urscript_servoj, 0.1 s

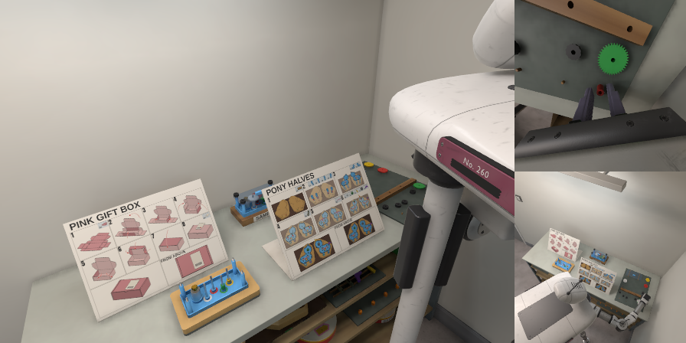R joints 69 87 -95 82 -93 85 -50, 757 -278 35, 0 0 -100, 89 -46 0, 25. Torso joints 659. Base. Camera -270 436 730, 89 2 -46, -3 -100 -9
servoj([1.2096, 1.5109, -1.6585, 1.4274, -1.6151, 1.4749, -0.8697])
rq_move(198)
set_torso([0.659])
set_base([0.000, 0.000, 0.0000])

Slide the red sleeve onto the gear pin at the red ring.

servoj([1.2088, 1.5024, -1.6661, 1.4243, -1.6228, 1.4655, -0.8707])
set_base([0.000, 0.000, -0.0001])
